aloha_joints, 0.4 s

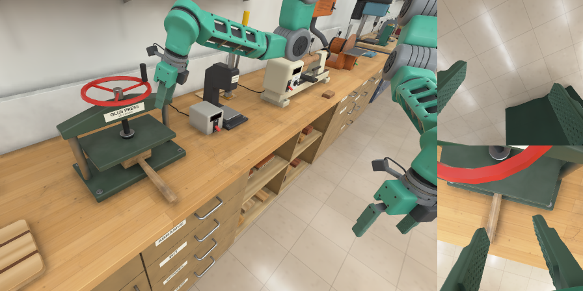R joints 67 -45 30 120 130 112 7, 71 -539 1170, -12 -30 -95, -92 38 0, 53. L joints -29 24 -1 69 143 112 172, 476 -26 1070, 0 0 -100, 0 100 0, 104. Torso joints 634. Base. Camera 711 -456 1499, -78 13 -61, 11 99 7
[-0.502, 0.425, -0.015, 1.196, 2.500, 1.963, 3.002, 1.00, 1.163, -0.791, 0.525, 2.102, 2.272, 1.957, 0.125, 0.51, 0.634, 0.000, 0.000, 0.000]

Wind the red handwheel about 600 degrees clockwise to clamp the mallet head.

[-0.503, 0.440, -0.047, 1.214, 2.499, 1.963, 3.002, 1.00, 1.540, -0.880, 1.074, 1.837, 2.090, 2.573, -0.964, 0.51, 0.635, 0.000, 0.000, 0.000]
